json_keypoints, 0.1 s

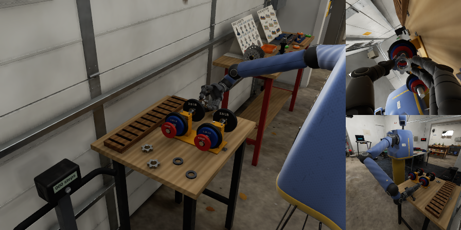R 779 -301 103, -18 98 -2, -49 -11 -86, 41, tips 0 -33 176, 15 31 178, -15 31 178. Base. Camera -73 807 831, 61 -62 -50, -71 -70 1
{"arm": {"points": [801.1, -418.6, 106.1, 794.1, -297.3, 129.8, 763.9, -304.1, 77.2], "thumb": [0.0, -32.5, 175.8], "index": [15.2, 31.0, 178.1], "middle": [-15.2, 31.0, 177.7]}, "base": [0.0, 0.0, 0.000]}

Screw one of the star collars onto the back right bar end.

{"arm": {"points": [798.8, -412.2, 103.7, 788.8, -292.0, 123.1, 765.7, -296.4, 83.3], "thumb": [0.0, -12.4, 169.2], "index": [15.2, 14.5, 173.2], "middle": [-15.2, 14.1, 172.7]}}
